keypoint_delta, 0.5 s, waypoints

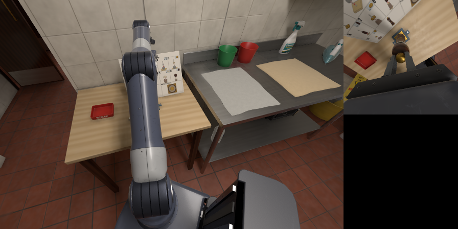R -137 464 724, 0 100 0, 100 0 -10, 25. Camera 745, 0 75 66, 100 0 0

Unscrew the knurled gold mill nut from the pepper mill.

R501500500485500505514500496
